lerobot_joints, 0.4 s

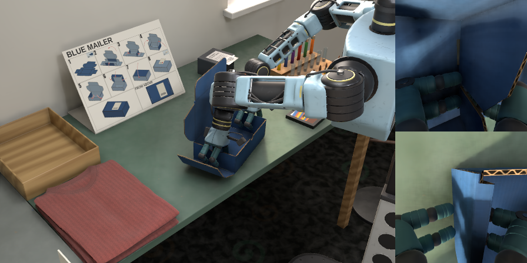R joints 77 38 -114 93 86 -47 -35, 440 -110 809, -1 26 -97, -2 97 26, 14, tips 19 -16 107, 19 15 106, -19 14 107, -19 -16 106. L joints 79 6 -124 70 82 -77 -17, 455 117 796, 0 42 -91, -1 91 42, 0, tips 19 9 108, 19 -7 105, -19 -7 105, -19 10 108. Torso joints 757. Base. Camera -128 1197 1807, 41 -70 -58, -86 -51 0
{"right_j1.pos": 77.0, "right_j2.pos": 37.5, "right_j3.pos": -113.7, "right_j4.pos": 93.3, "right_j5.pos": 86.3, "right_j6.pos": -47.0, "right_j7.pos": -35.5, "right_grip.pos": 13, "right_thumb_x.pos": 18.6, "right_thumb_y.pos": -15.8, "right_thumb_z.pos": 106.6, "right_index_x.pos": 18.6, "right_index_y.pos": 14.5, "right_index_z.pos": 106.0, "right_middle_x.pos": -18.6, "right_middle_y.pos": 14.1, "right_middle_z.pos": 106.6, "right_ring_x.pos": -18.6, "right_ring_y.pos": -15.6, "right_ring_z.pos": 105.8, "left_j1.pos": 79.1, "left_j2.pos": 5.7, "left_j3.pos": -124.2, "left_j4.pos": 70.5, "left_j5.pos": 81.7, "left_j6.pos": -76.8, "left_j7.pos": -17.3, "left_grip.pos": 0, "left_thumb_x.pos": 18.7, "left_thumb_y.pos": 9.1, "left_thumb_z.pos": 107.8, "left_index_x.pos": 18.6, "left_index_y.pos": -6.7, "left_index_z.pos": 105.1, "left_middle_x.pos": -18.6, "left_middle_y.pos": -6.8, "left_middle_z.pos": 105.0, "left_ring_x.pos": -18.6, "left_ring_y.pos": 9.6, "left_ring_z.pos": 107.9, "t1.pos": 756.9, "forward.pos": 0.0, "left.pos": 0.0, "turn_left.pos": 0.0}

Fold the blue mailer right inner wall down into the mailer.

{"right_j1.pos": 77.6, "right_j2.pos": 36.8, "right_j3.pos": -114.0, "right_j4.pos": 93.1, "right_j5.pos": 85.8, "right_j6.pos": -48.0, "right_j7.pos": -34.5, "right_grip.pos": 12, "right_thumb_x.pos": 18.6, "right_thumb_y.pos": -12.8, "right_thumb_z.pos": 108.6, "right_index_x.pos": 18.6, "right_index_y.pos": 16.9, "right_index_z.pos": 109.7, "right_middle_x.pos": -18.6, "right_middle_y.pos": 16.2, "right_middle_z.pos": 108.9, "right_ring_x.pos": -18.6, "right_ring_y.pos": -13.6, "right_ring_z.pos": 108.9, "left_j1.pos": 77.8, "left_j2.pos": 4.0, "left_j3.pos": -125.2, "left_j4.pos": 67.8, "left_j5.pos": 81.6, "left_j6.pos": -77.7, "left_j7.pos": -17.7, "left_grip.pos": 0, "left_thumb_x.pos": 18.7, "left_thumb_y.pos": 6.8, "left_thumb_z.pos": 106.1, "left_index_x.pos": 18.6, "left_index_y.pos": -5.6, "left_index_z.pos": 105.5, "left_middle_x.pos": -18.6, "left_middle_y.pos": -5.0, "left_middle_z.pos": 105.3, "left_ring_x.pos": -18.6, "left_ring_y.pos": 5.6, "left_ring_z.pos": 105.5, "t1.pos": 756.4, "forward.pos": 0.1, "left.pos": 0.0, "turn_left.pos": 0.0}
